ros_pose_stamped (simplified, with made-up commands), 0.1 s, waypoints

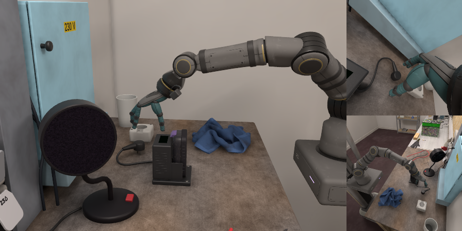R 653 72 104, 1 -3 -100, 99 -16 2, 75, tips 12 -4 105, 17 81 107, 3 85 105. Camera 505 999 447, 7 -95 -31, -100 -8 1
pose: {position: {x: 0.6528, y: 0.0720, z: 0.1042}, orientation: {x: 0.763, y: 0.647, z: -0.004, w: 0.016}}
gripper: {position: 0.0748}
thumb: {thumb_x: 0.0124, thumb_y: -0.0043, thumb_z: 0.1046}
index: {index_x: 0.0175, index_y: 0.0814, index_z: 0.1065}
middle: {middle_x: 0.0032, middle_y: 0.0846, middle_z: 0.1051}

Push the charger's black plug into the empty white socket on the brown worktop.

pose: {position: {x: 0.6682, y: 0.0575, z: 0.0942}, orientation: {x: 0.842, y: 0.540, z: -0.001, w: 0.011}}
gripper: {position: 0.0660}
thumb: {thumb_x: 0.0124, thumb_y: -0.0004, thumb_z: 0.1054}
index: {index_x: 0.0176, index_y: 0.0827, index_z: 0.1055}
middle: {middle_x: 0.0032, middle_y: 0.0833, middle_z: 0.1056}
